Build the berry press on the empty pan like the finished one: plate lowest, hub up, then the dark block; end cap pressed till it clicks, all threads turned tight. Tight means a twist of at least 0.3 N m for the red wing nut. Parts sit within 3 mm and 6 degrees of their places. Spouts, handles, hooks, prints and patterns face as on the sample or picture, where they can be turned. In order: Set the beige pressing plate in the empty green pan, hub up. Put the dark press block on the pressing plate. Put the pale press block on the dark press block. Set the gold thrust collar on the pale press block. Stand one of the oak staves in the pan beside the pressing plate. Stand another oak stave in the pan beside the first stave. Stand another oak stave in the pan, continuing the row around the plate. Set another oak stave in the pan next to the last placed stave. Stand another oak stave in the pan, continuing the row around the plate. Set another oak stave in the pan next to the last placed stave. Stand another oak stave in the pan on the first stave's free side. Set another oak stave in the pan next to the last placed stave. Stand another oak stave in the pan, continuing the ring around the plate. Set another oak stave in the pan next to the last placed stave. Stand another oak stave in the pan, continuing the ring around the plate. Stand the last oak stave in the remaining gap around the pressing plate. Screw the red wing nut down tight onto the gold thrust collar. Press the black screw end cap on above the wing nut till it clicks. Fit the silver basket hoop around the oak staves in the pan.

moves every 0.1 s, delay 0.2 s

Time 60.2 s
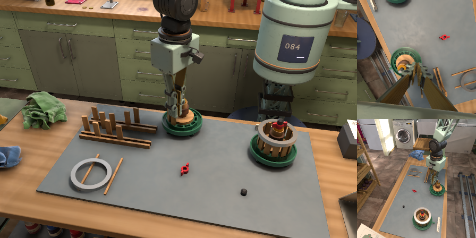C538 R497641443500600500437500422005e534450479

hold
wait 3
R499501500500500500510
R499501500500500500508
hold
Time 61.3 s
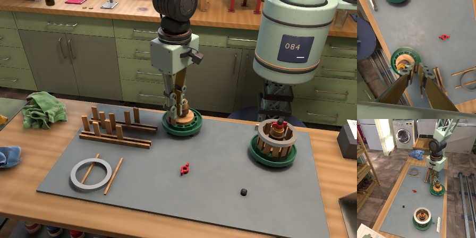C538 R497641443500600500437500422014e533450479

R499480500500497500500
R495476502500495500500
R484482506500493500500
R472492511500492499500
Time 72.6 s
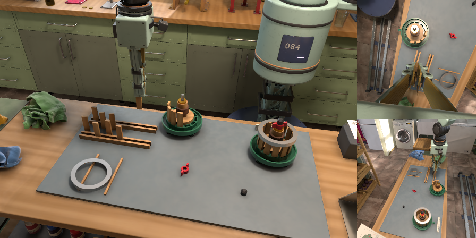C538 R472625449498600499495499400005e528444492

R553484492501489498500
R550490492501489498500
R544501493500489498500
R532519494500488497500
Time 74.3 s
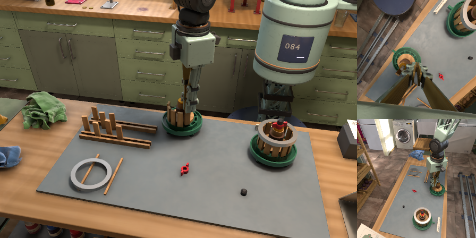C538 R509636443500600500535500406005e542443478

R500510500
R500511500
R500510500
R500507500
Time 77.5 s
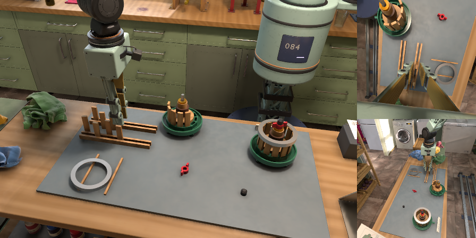C538 R455639432502600501482501402022e515468481

R500511500
R500506500
hold
hold
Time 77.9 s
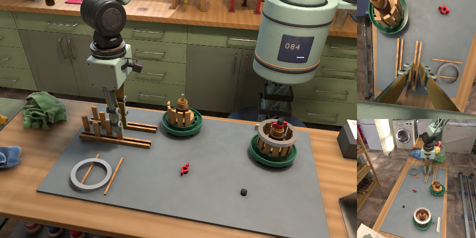C538 R454647432500600500479500402022e514472480

hold
R501500500500499500500
R502500500500498500500
R502500500500497500500
hold
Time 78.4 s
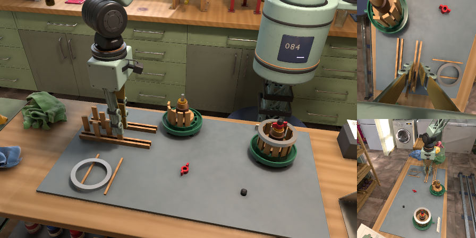C538 R454648432500600500480500402022e514473479

hold
hold
R500500500500500500478
hold
hold
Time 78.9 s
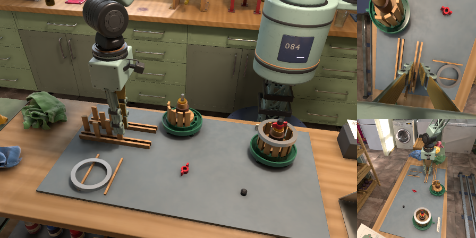C538 R455648432500600500482500402022e514472479

hold
hold
hold
hold
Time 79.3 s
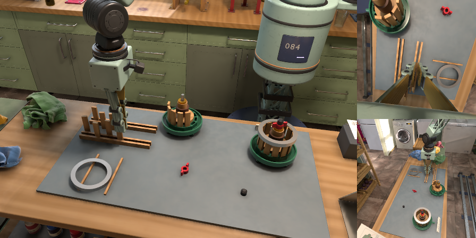C538 R455648432500600500482500402006e514472479

hold
R500497500
R500491500
R501480500500497500500
R502468501500492500500
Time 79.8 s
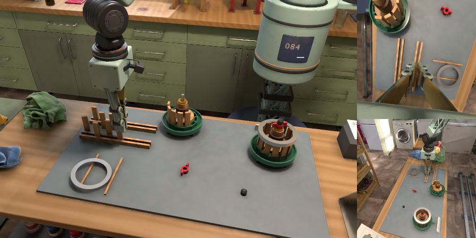C538 R455647432500600500482500402005e514472479

R509461503500488499500
R520460506501484499500
R533466508501482499500
R544475511501482499500
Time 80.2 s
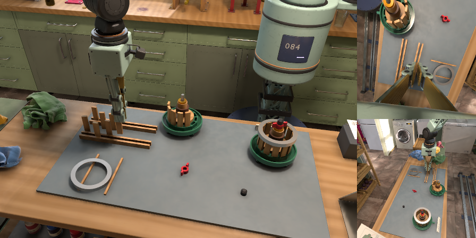C538 R456638432499600499490499401005e518463482

R550483513501483499500
R552486514502483498500
R552485514502483498500
R551486514502483498500
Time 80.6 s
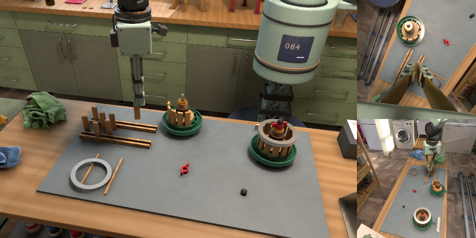C538 R470625436498600499515499401005e530447486

R552486514501483498500
R552487514501483498500
R548494513501482498500
R541505511502481498500
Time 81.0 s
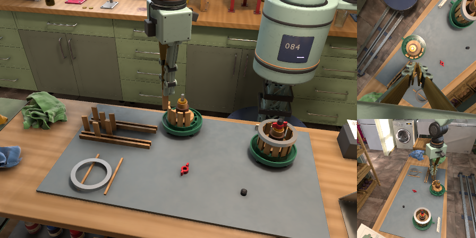C538 R492619441498600499539500408005e542435488

R528521507502482498500
R516536504501483498500
R505541501500485498500
R501536501500489499500
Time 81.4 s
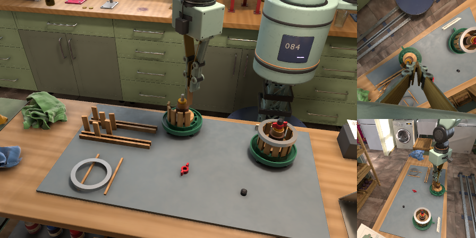C538 R512620447498600500564501423005e550431487

R500523501500493500500
R500513500499496501500
R500506500
R500502500500499500500
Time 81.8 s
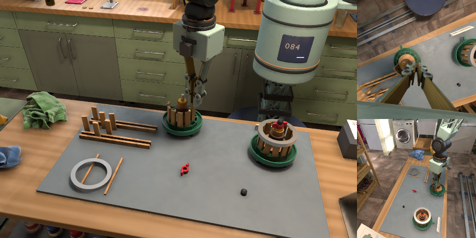C538 R513634447500600501576500435005e543441480

hold
hold
hold
hold
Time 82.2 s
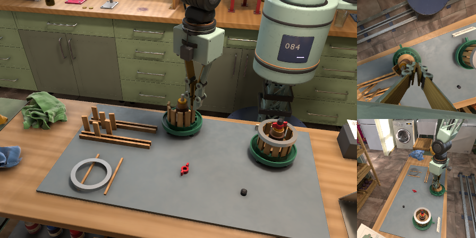C538 R513636447500600500578500437005e543442479

R501503500
R502506501
R502510501
R501511501
R500511500
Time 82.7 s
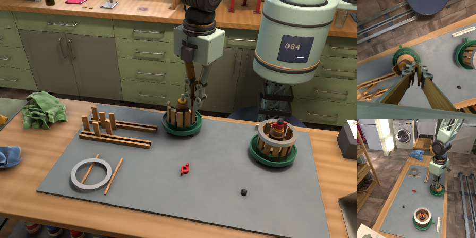C538 R513637447500600500578500437005e542443479

R500508500
R500504500
hold
hold
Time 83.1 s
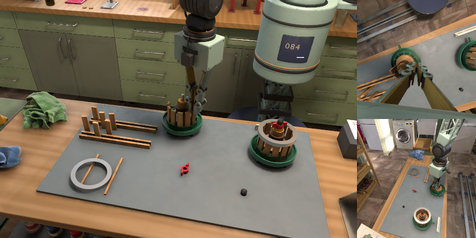C538 R514641447500600500578500437005e541446477

R500501500500500500510
R500501500500500500508
hold
hold
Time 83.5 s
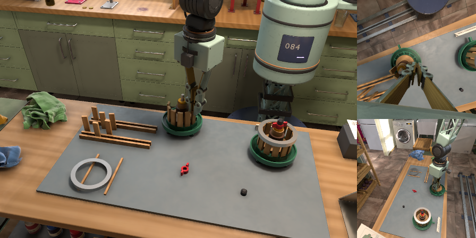C538 R514641447500600500578500437009e541446477

R500497500
R500492500
R500482500500502500500
R500470500500506500500
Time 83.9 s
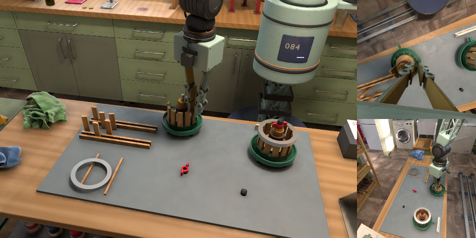C538 R514641447500600500578500437014e541446477

R495463500500510500508
R487462501500513500500
R474472501500515499500
R461486500500516499500
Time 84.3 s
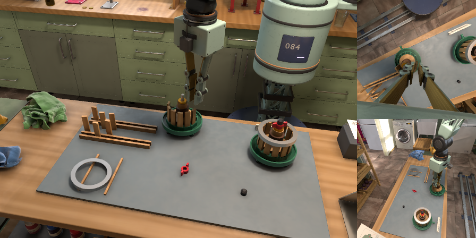C538 R512628447499600500571500429014e545437482

R451499499500515499500
R447506500501514500500
R446508501500514501500
R446509500500514501500
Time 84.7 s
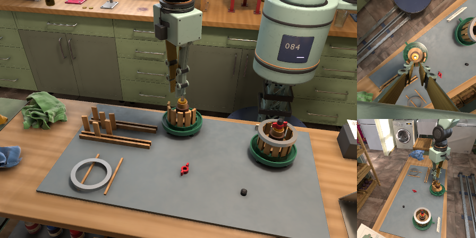C538 R496623447501600500554499416022e541436488

R446509500500514502500
R446509500500514502500
R447509501500514502500
R446509501499514502500
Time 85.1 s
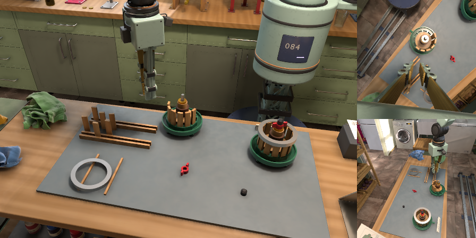C538 R474626448502600500536500407022e528445490

R450514500499514502500
R455523500500515502500
R468530500500514503500
R483533500500510503500
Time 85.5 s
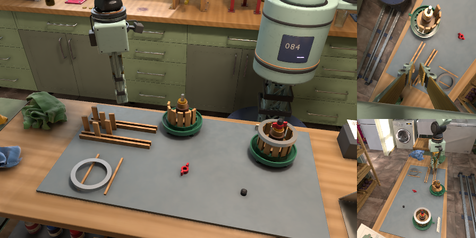C538 R453631448502600500516500401022e517456492

R494529500499506503500
R498526500
R500519500
R501512500
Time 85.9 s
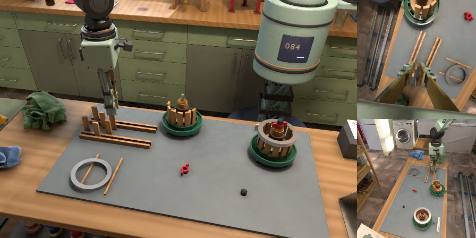C538 R446643448501600500503500400022e509468491

R500507499
R500502500
hold
hold
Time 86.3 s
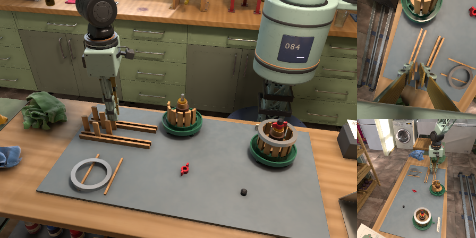C538 R446648448500600500503500400022e507471489

hold
R500500500500500500478
hold
hold
hold
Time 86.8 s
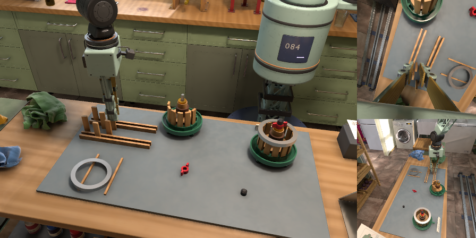C538 R446648448500600500503500400022e507471489

hold
hold
hold
hold
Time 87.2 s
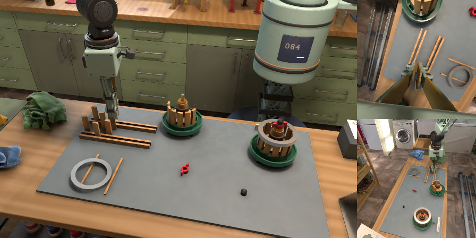C538 R446648448500600500503500400006e507471489

R500497500
R500491500
R501480500500498500500
R505469501500493500500
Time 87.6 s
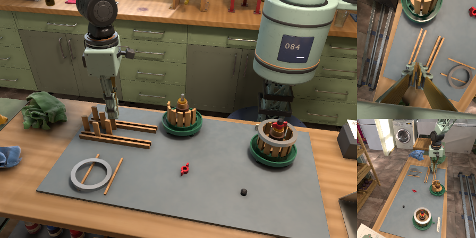C538 R446647448500600500503500400005e508471490

R515463504501488500500
R529463509501485499500
R540469512501484499500
R547475514501484499500
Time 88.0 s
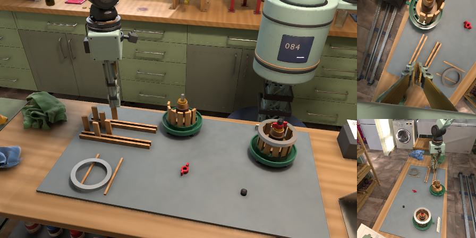C538 R450634449499600499515499401005e513461492

R550479514501484498500
R551480514501484498500
R550481514502484497500
R550481514502484497500
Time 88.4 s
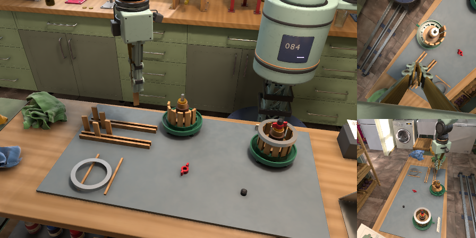C538 R470624454498600499538500407005e525445496

R546488513502484497500
R540500511501483498500
R528518508501483498500
R515535504501484498500
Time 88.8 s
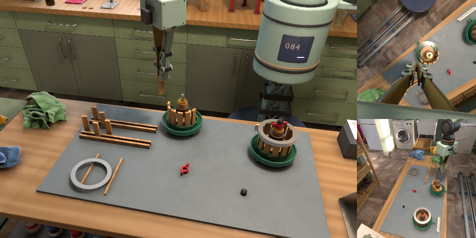C538 R489617460498600499558500419005e537432498

R505540501501487498500
R501535501500490499500
R500523501499493500500
R500513500499496501500
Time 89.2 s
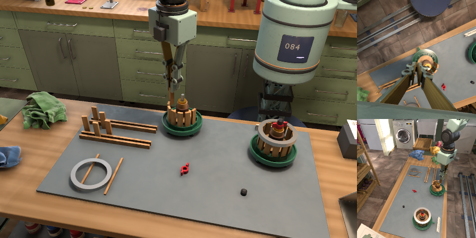C538 R495631461501600501574500433005e534438494

R500507500
R501502500
hold
hold
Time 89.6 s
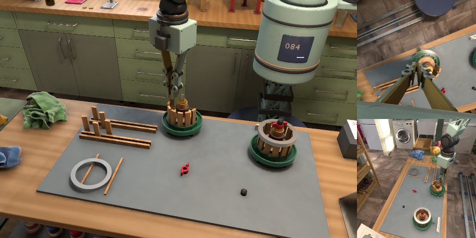C538 R495636462500600500577500437005e531443491

hold
hold
R500503500
R500506500
R500510500
